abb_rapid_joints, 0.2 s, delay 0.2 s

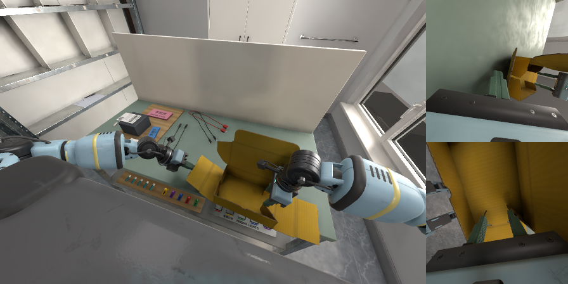R joints 84 35 -90 113 -107 77 -8, 390 -89 916, 2 16 -99, 100 -7 1, 45. L joints 66 69 -81 114 -86 31 33, 418 220 908, 28 -66 -70, -5 -74 67, 0. Torso joints 499. Base. Camera 114 27 1425, 66 23 -71, 33 -94 0
T_ROB_R: MoveAbsJ [84.0,34.7,-90.0,112.6,-107.2,77.2,-7.5], vmax, fine, tool0;
T_ROB_R: g_MoveTo 45.4;
T_ROB_L: MoveAbsJ [65.6,68.7,-81.1,113.6,-85.7,31.2,32.8], vmax, fine, tool0;
T_ROB_L: g_MoveTo 0.0;
Set_torso [498.7];
Set_base [0.0,0.0,0.0];

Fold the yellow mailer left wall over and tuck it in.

T_ROB_R: MoveAbsJ [83.5,34.5,-90.4,111.9,-107.3,77.0,-7.9], vmax, fine, tool0;
T_ROB_R: g_MoveTo 45.7;
T_ROB_L: MoveAbsJ [75.4,62.9,-82.6,122.9,-107.6,44.2,61.7], vmax, fine, tool0;
Set_base [0.1,0.0,0.0];
